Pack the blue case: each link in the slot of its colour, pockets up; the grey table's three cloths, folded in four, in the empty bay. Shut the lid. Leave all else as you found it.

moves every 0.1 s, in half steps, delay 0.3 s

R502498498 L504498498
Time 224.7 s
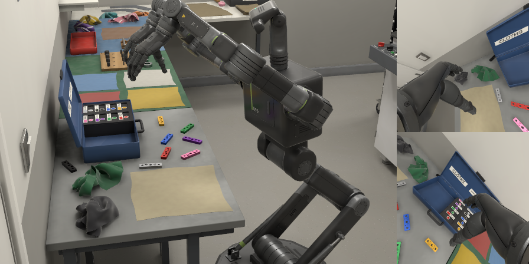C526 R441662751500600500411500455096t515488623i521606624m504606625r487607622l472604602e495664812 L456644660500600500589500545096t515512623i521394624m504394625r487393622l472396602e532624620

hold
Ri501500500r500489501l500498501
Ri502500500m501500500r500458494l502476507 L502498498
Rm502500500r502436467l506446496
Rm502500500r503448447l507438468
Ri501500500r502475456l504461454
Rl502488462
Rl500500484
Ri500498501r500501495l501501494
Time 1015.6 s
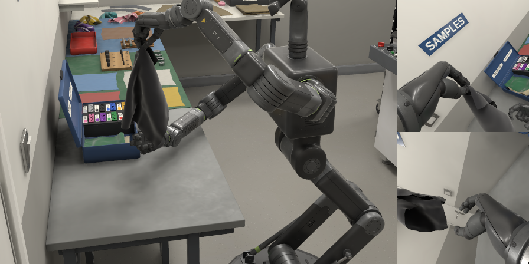C526 R454697644522461411403503475044t515518624i524576626m506576625r490541566l479540559e511715758 L455611631457588518581547465000t516462625i525450626m508450627r490457556l478458551e544623568

R495494474488488497500 L502490510500516502500
R493494474488488497500 L500490510502516502500
R495496474488488497500 L500492508502516502500
R495496474486488497500 L500490508500516502500
R495496476488488497500 L502492510500516500500
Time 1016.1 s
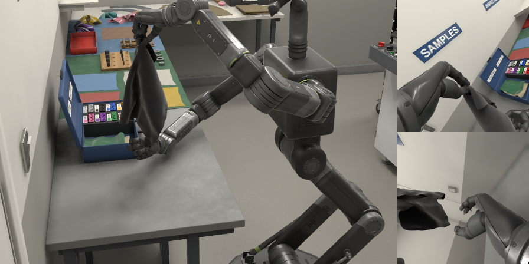C526 R453696638530451418407502465044t515518624i524576626m506576625r490541566l479540559e505711749 L455609633458587525575549455000t516462625i525450626m508450627r490457556l478458551e542624569

R497494480490490498500 L502492508500512500500
R499494486492494498500 L502494506
R500496494 L502496504500504502500
L504498504
L502498504500500500500
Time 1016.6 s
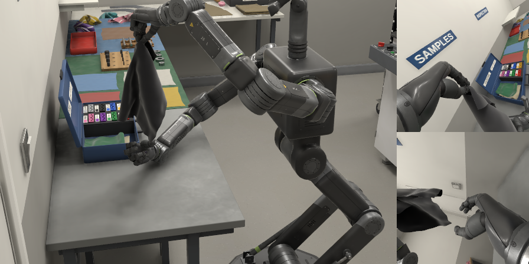C526 R452695632536442427411500455044t515518624i524576626m506576625r490541566l479540559e502708738 L454608634461587531568549446000t516462625i525450626m508450626r490457556l478458551e539626571

hold
hold
hold
hold
L504498504
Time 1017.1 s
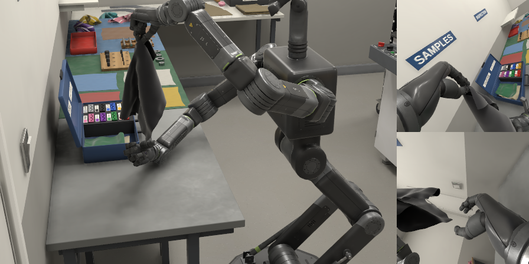C526 R452695631536441428411500455044t515518624i524576626m506576625r490541566l479540559e501708736 L454607635461587531568550446000t516462625i525450626m508450626r490457556l478458551e538626571

hold
R500498502
hold
R502498502
hold
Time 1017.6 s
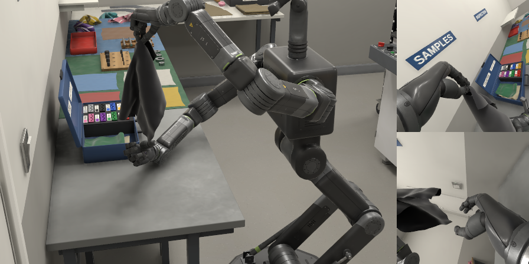C526 R452695631536441428411500455044t515518624i524576626m506576625r490541566l479540559e501708736 L455608635461587531568550446000t516462625i525450626m508450626r490457556l478458551e538626571

hold
hold
hold
hold
hold
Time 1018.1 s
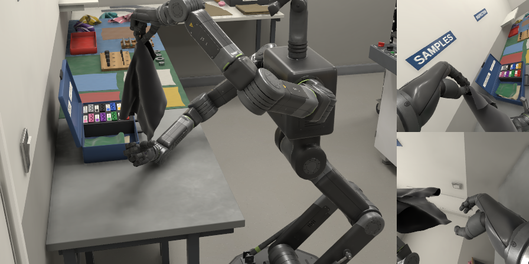C526 R451695631536441428411500455044t515518624i524576626m506576625r490541566l479540559e501708736 L455608635461587531568550446000t516462625i525450626m508450626r490457556l478458551e538626571

hold
hold
hold
hold
hold
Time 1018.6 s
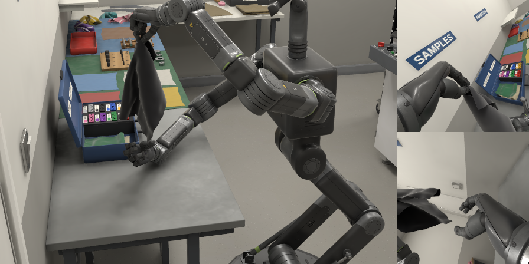C526 R451695631536441428411500455044t515518624i524576626m506576625r490541566l479540559e501708736 L455608635461587531568550446000t516462625i525450626m508450626r490457556l478458551e538626571

hold
hold
hold
hold
hold
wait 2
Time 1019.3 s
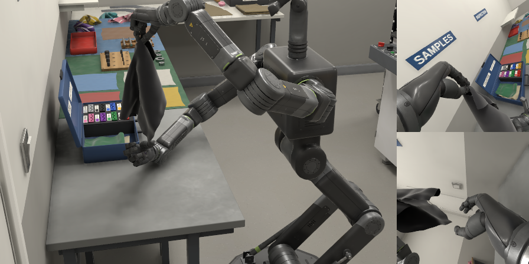C526 R451695631536441428411500455044t515518624i524576626m506576625r490541566l479540559e501708736 L455608635461587531568550446000t516462625i525450626m508450626r490457556l478458551e538626571

hold
hold
hold
hold
hold
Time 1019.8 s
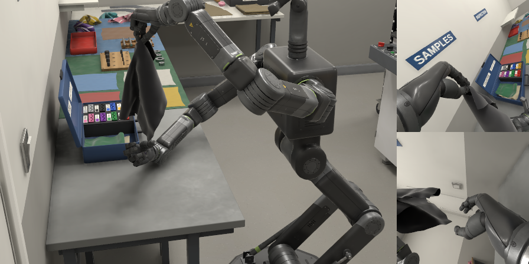C526 R451695631536441428411500455044t515518624i524576626m506576625r490541566l479540559e501708736 L455608635461587531568550446000t516462625i525450626m508450626r490457556l478458551e538626571

R504484494
R509470486
R511460480
R511460478
R513460475
R513462473
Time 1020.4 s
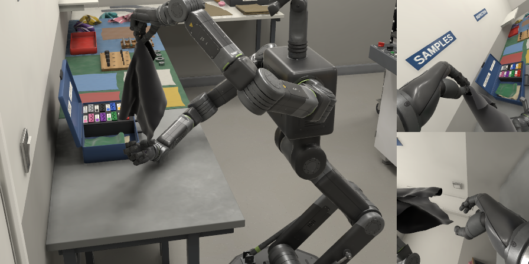C526 R452693630536441428411500455044t515518624i524576626m506576625r490541566l479540559e501707736 L454608635461587531568550446000t516462625i525450626m508450626r490457556l478458551e538626571

R515464471
R517466471
R513474479
R509484488
R506492496
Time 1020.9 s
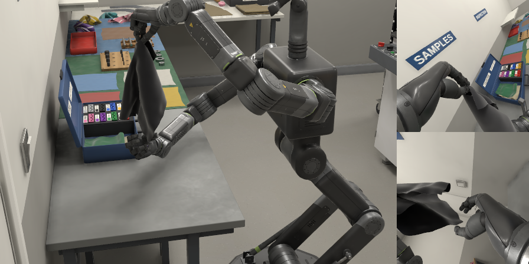C526 R455684623536441428411500455044t515518624i524576626m506576625r490541566l479540559e500706733 L455608635461587531568550446000t516462625i525450626m508450626r490457556l478458551e538626571

hold
R502498502
hold
hold
hold
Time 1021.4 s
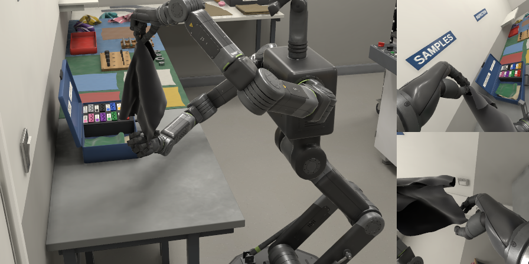C526 R457680619536441428411500455044t515518624i524576626m506576625r490541566l479540559e500706731 L455608635461587531568550446000t516462625i525450626m508450626r490457556l478458551e538626571

Rt500501500i500498500m500499500
Rt500505500i500495500m500495500
Ri500495500
Ri500494500m500495500
Rt500503500i500494500m500495500
Rt500503500i500494500m500495500
Rt500503500i500494500m500495500
Rt500503500i500494500m500495500
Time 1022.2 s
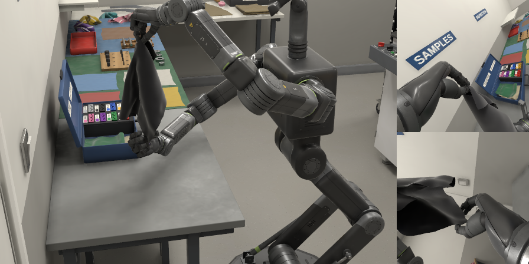C526 R457680619536441428411500455033t515522624i524570626m506571625r490541566l479540560e500706731 L455608635461587531568550446000t516462625i525450626m508450626r490457556l478458551e538626571

Rt500504500i500494500m500495500
Ri500494500m500495500
Rt499504500i500494500m500495500
Rt499504500i500494500m500495500
Rt500504500i500494499m500495500
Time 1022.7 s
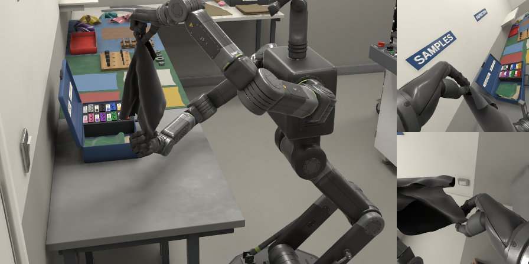C526 R457680619536441428411500455020t516527624i524560626m506563625r490541566l479540559e500706731 L455608635461587531568550446000t516462625i525450626m508450626r490457556l478458551e538626571

Rt500504500i500494499m500495500
Rt500504500i500496500m500495500
Rt500504500m500495500
Rt500504500m500496500
Rt500505500
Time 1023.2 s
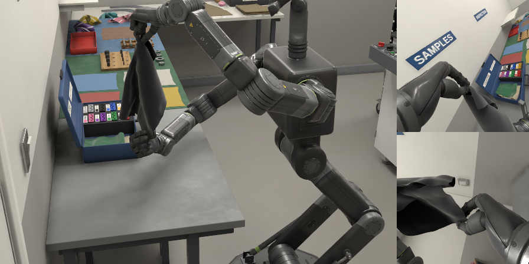C526 R457680619536441428411500455006t515532624i524551625m506555625r490541566l479540559e500706731 L455608635461587531568550446000t516462625i525450626m508450626r490457556l478458551e538626571

Rt500505500i500496499m500495500
Rt500505500
Rt500505500
Rt500507500
Rt500508497i498496498m499495497
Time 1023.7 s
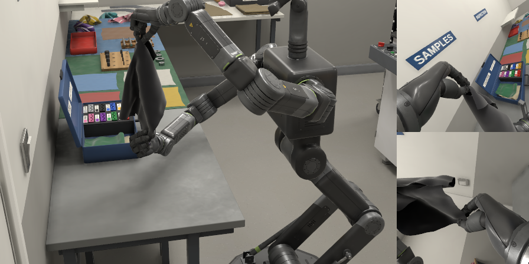C526 R457680619536441428411500455000t515537625i524549625m506550626r490541566l479540559e500706731 L455608635461587531568550446000t516462625i525450626m508450626r490457556l478458551e538626571

Rt501515494i497493497m499491495r500500497l500500498
Rt502522491i496490496m498487493
Ri496490496r500500497l500500497
Rr500500497
Rr500500497l501501498
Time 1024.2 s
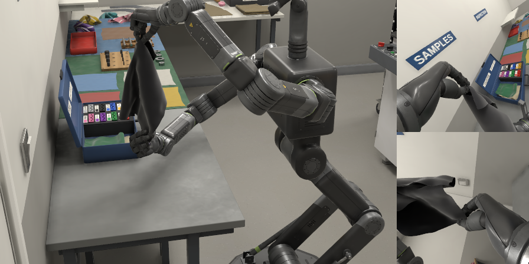C526 R457680619536441428411500455000t515538625i524548625m507549626r490541565l479540558e500706731 L455608635461587531568550446000t516462625i525450626m508450626r490457556l478458551e538626571

Rr500500497l501501498
Rr500500497l501501498
Rl500500498
Rr500501497l500500498
Rm497489494l500500498
Rl500501498
